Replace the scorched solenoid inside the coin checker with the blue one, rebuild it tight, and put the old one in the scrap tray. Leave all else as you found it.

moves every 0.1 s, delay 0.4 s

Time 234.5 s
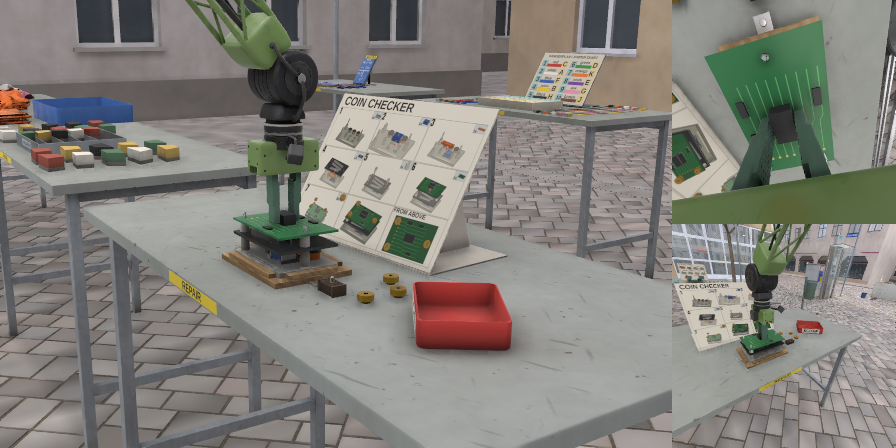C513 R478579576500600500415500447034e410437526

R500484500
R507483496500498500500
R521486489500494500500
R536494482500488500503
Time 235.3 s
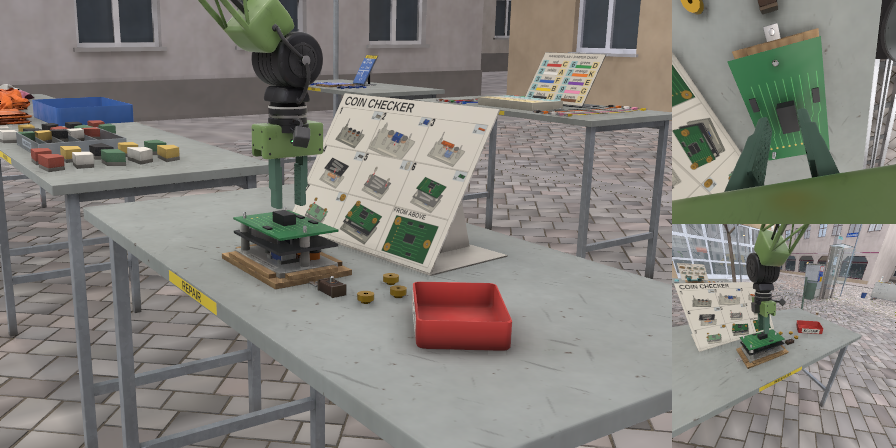C513 R484571573500600500418500442034e412436521

R545524477500479499500
R541527479500479500500
R534530482500479500500
R525527487500481499500
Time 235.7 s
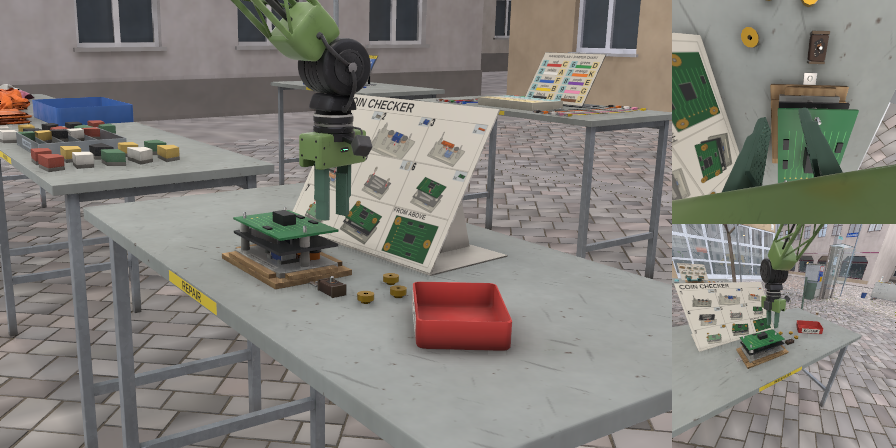C513 R503576562499600500439500421037e425445516

R514522493500486499500
R506515497500491499500
hold
hold
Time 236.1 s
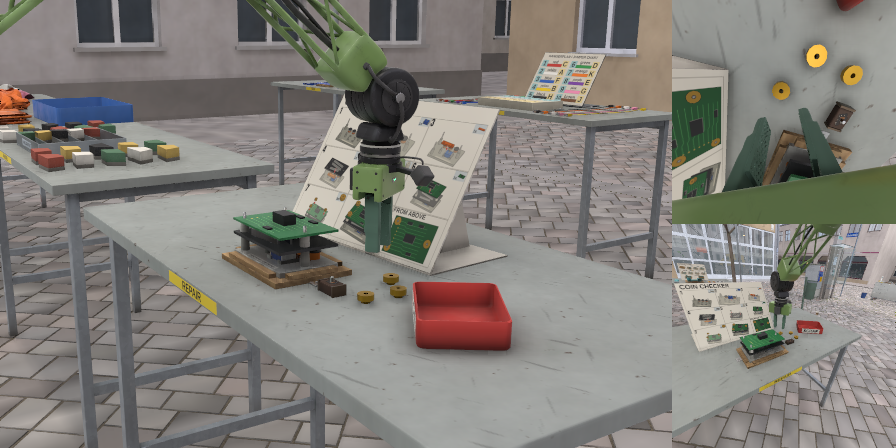C513 R519588554499600500466500406037e438456513

hold
hold
R499507500
R499513500
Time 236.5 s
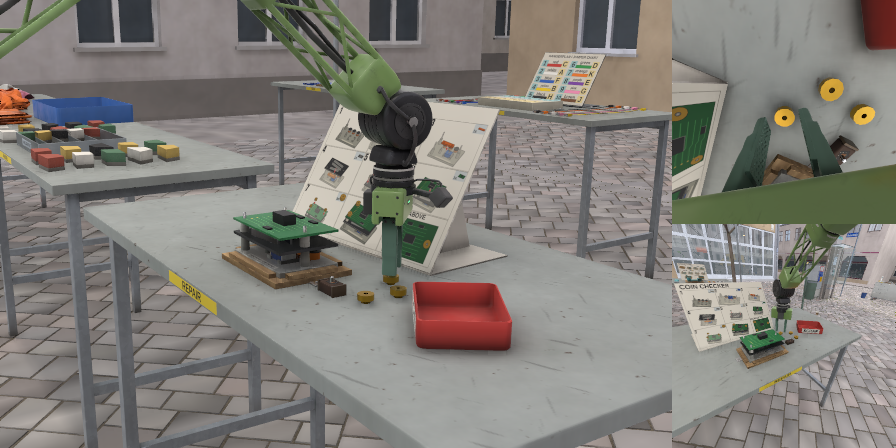C513 R522593552500600500476500403037e440458514

R500513500
R500508500
hold
hold
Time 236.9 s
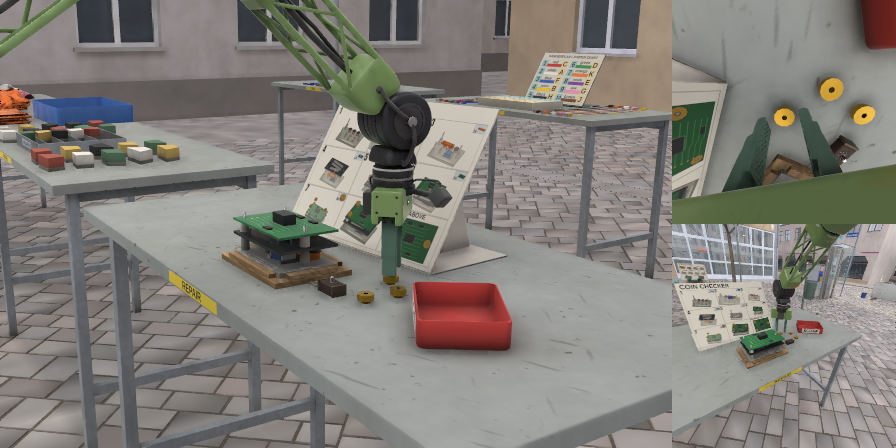C513 R522595552500600500476500403037e440460514

R500500500
hold
R500500500500500500476
hold
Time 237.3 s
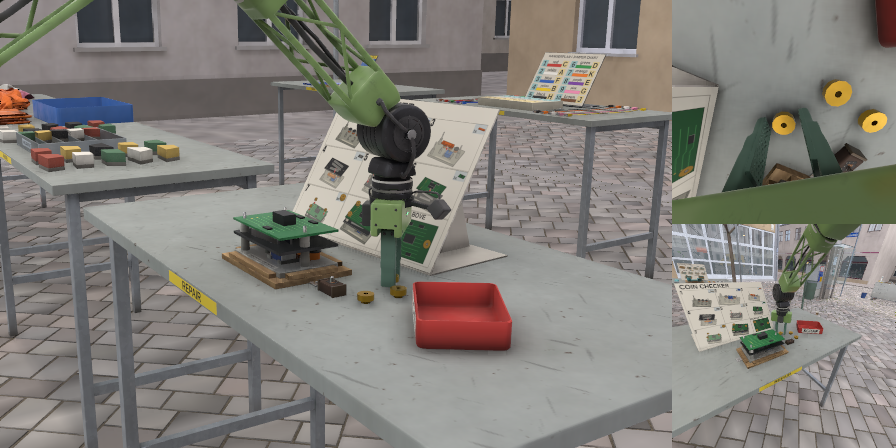C513 R522598553500600500476500403037e441461514

hold
hold
hold
hold
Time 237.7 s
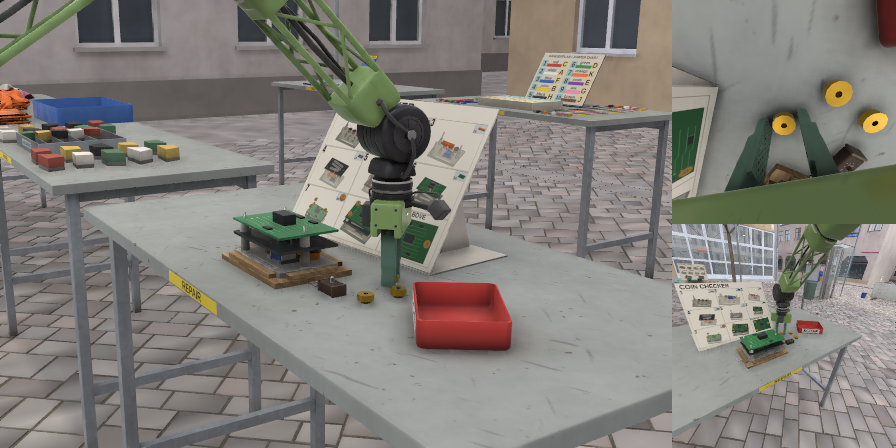C513 R522598553500600500476500403026e441461514

R500499500500499500500
R500496500500497500500
R499491501500495500500
R494480505500491500500
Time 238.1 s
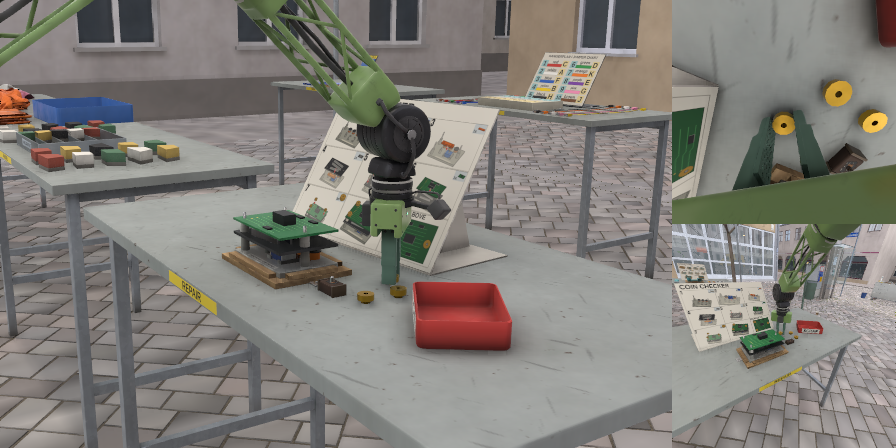C513 R522598553500600500476500403025e441461514

R488470511500488501500
R481466518500487500500
R475468524500487500500
R470472529500487500500
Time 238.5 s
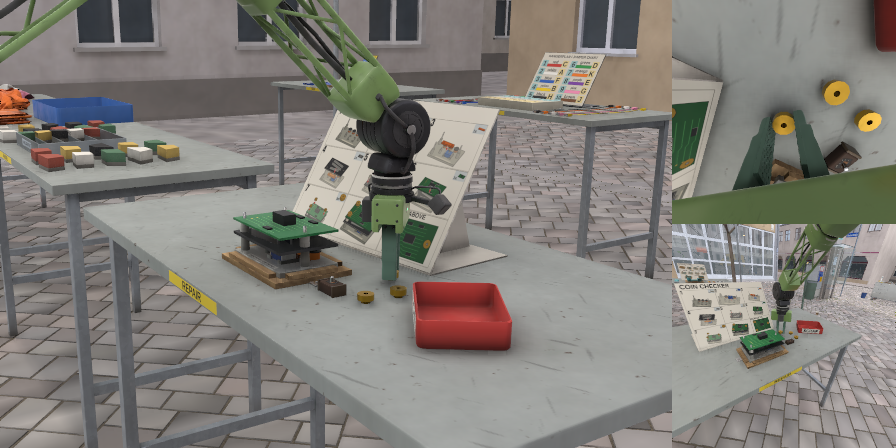C513 R521594553500600500484500401025e439458514

R469475530500487500500
R468478531500487501500
R467479531500487501500
R467481532500486501500
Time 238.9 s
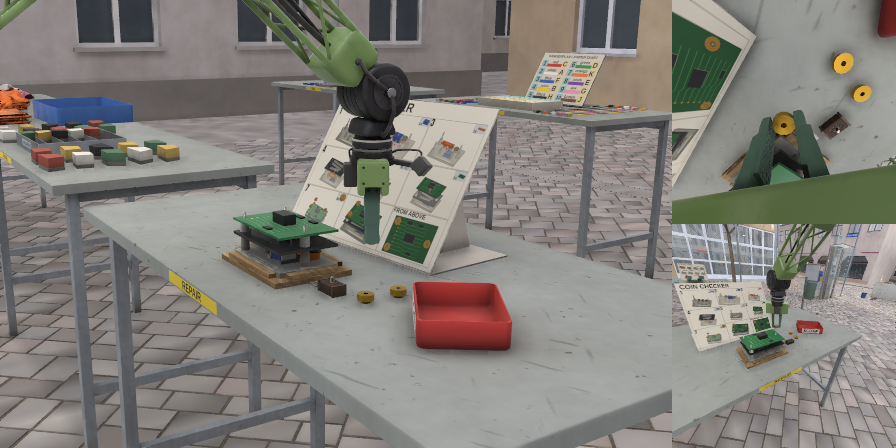C513 R511580563501600500503500400025e429449518

R466482533500486500500
R465485533500487500500
R465488533500488500500
R468493530500487501500
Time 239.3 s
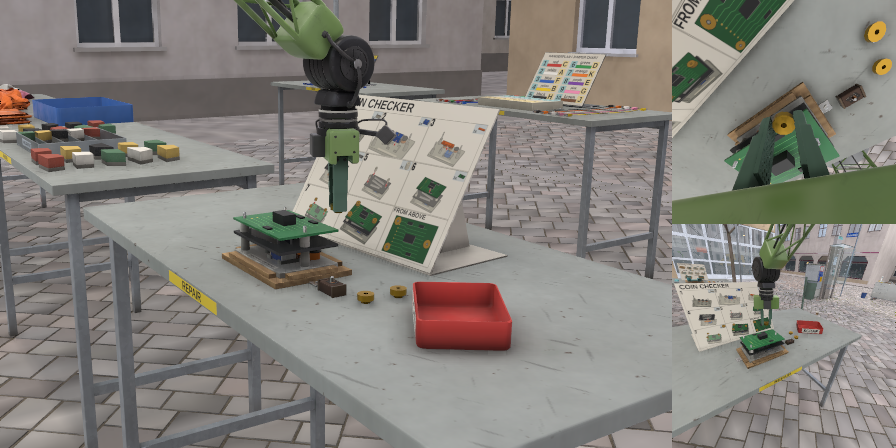C513 R497571577500600500523500403025e418442524

R473498527500487501500
R482504519500490500500
R489507511501493500500
R495506504501496500500
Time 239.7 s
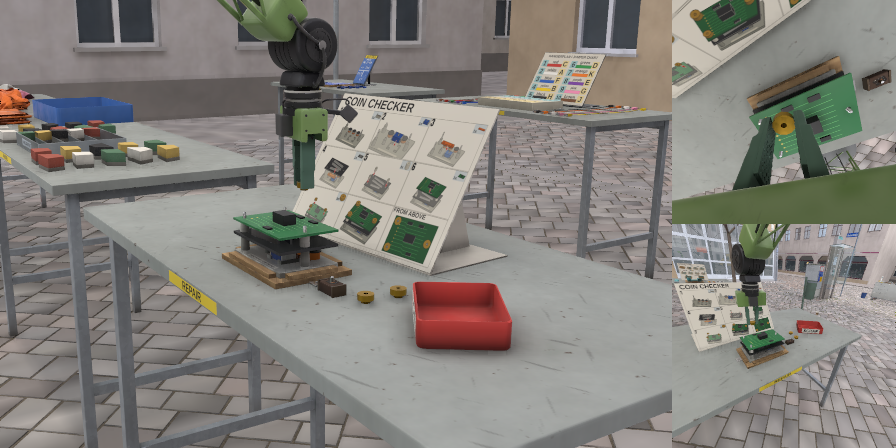C513 R483566591500600500541500409025e408438530

hold
hold
hold
R500508500
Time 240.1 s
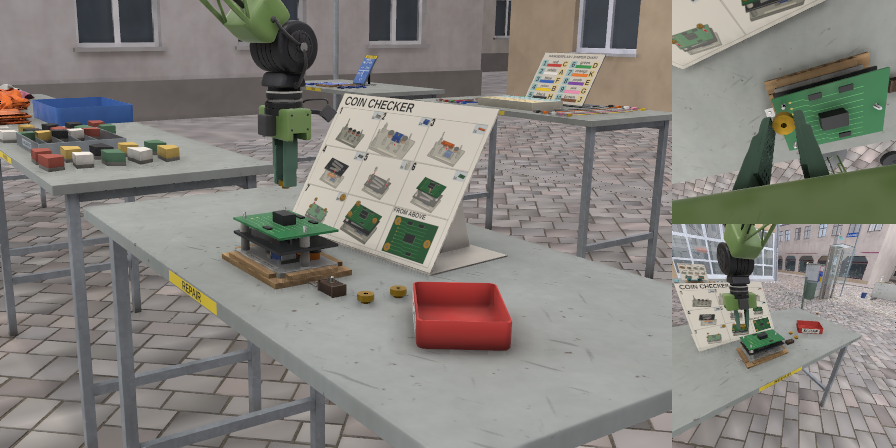C513 R478568596500600500552500414025e406439534

R500516500
R500519500
R500515500
R500510500
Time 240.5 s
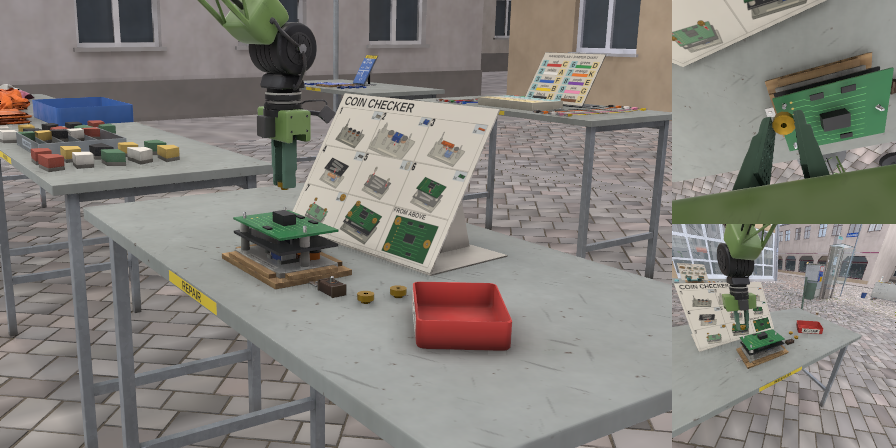C513 R477569596500600500552500414025e406439534

R500509500
R500506500
R500505500
hold
